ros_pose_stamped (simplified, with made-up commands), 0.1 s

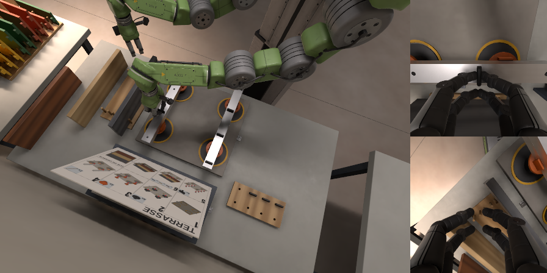R 446 -387 979, 0 -1 -100, 18 98 -1, 13, tips 19 -15 146, 18 15 146, -18 15 146, -18 -15 146. L 522 -110 921, -1 -1 -100, 88 47 -1, 2, tips 19 9 145, 18 -8 146, -18 -5 145, -18 4 145. Base. Camera 634 304 1691, -25 -23 -94, -79 61 6
right_pose: {position: {x: 0.4463, y: -0.3870, z: 0.9788}, orientation: {x: 0.089, y: 0.996, z: -0.004, w: 0.000}}
right_gripper: {position: 0.0134}
right_thumb: {thumb_x: 0.0186, thumb_y: -0.0148, thumb_z: 0.1464}
right_index: {index_x: 0.0184, index_y: 0.0146, index_z: 0.1465}
right_middle: {middle_x: -0.0184, middle_y: 0.0147, middle_z: 0.1464}
right_ring: {ring_x: -0.0184, ring_y: -0.0149, ring_z: 0.1463}
left_pose: {position: {x: 0.5218, y: -0.1104, z: 0.9206}, orientation: {x: -0.513, y: -0.858, z: 0.007, w: 0.002}}
left_gripper: {position: 0.0016}
left_thumb: {thumb_x: 0.0191, thumb_y: 0.0093, thumb_z: 0.1451}
left_index: {index_x: 0.0184, index_y: -0.0082, index_z: 0.1456}
left_middle: {middle_x: -0.0184, middle_y: -0.0054, middle_z: 0.1449}
left_ring: {ring_x: -0.0184, ring_y: 0.0041, ring_z: 0.1454}
base: {forward: 0.0000, left: 0.0000, turn_left: 0.000}

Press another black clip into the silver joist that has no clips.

right_pose: {position: {x: 0.4472, y: -0.3872, z: 0.9786}, orientation: {x: 0.089, y: 0.996, z: -0.005, w: 0.000}}
right_gripper: {position: 0.0137}
right_thumb: {thumb_x: 0.0186, thumb_y: -0.0156, thumb_z: 0.1463}
right_index: {index_x: 0.0184, index_y: 0.0147, index_z: 0.1465}
right_middle: {middle_x: -0.0184, middle_y: 0.0149, middle_z: 0.1464}
right_ring: {ring_x: -0.0184, ring_y: -0.0149, ring_z: 0.1462}
left_pose: {position: {x: 0.5221, y: -0.1102, z: 0.9202}, orientation: {x: -0.513, y: -0.858, z: 0.009, w: 0.002}}
left_gripper: {position: 0.0000}
left_thumb: {thumb_x: 0.0191, thumb_y: 0.0101, thumb_z: 0.1450}
left_index: {index_x: 0.0184, index_y: -0.0083, index_z: 0.1457}
left_middle: {middle_x: -0.0184, middle_y: -0.0055, middle_z: 0.1450}
base: {forward: 0.0001, left: -0.0003, turn_left: 0.000}
